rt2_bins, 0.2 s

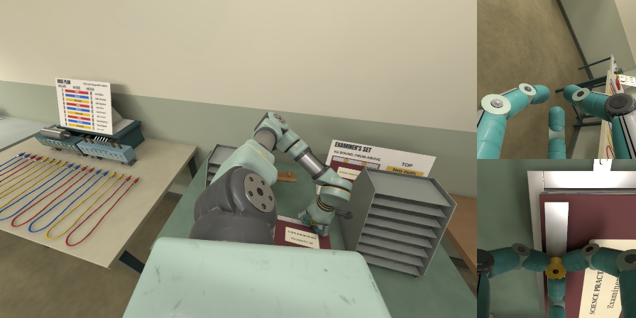R -253 -412 87, 0 0 -100, 65 76 0, 15, tips 0 -16 132, 13 7 132, -13 8 133. L 461 287 162, 94 0 -34, 34 0 94, 17, tips 0 17 147, 14 -9 147, -15 -8 147. Base. Head -86 42. Camera 27 -84 727, 5 -74 -67, -100 -7 0

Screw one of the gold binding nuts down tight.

0 128 128 128 128 130 44 255 128 126 129 131 129 130 125 130 130 128 128 128 128 128 128 225 128 128 128 128 128 128 128 128 128 128 128 128 128 128
